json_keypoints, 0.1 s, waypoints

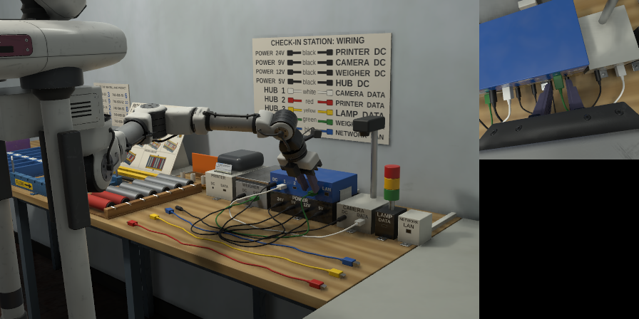R 867 -133 111, 51 0 -86, -1 -100 -1, 27. Base. Camera -360 -1030 523, 71 67 -21, 68 -73 -4
{"arm": {"points": [806.2, -133.5, 214.8, 867.3, -109.9, 111.6, 866.7, -156.6, 111.2]}, "base": [0.0, 0.0, 0.000]}

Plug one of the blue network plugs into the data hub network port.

{"arm": {"points": [774.3, -143.2, 240.3, 837.3, -127.8, 136.7, 830.3, -174.0, 136.1]}, "base": [0.2, -0.6, 0.001]}
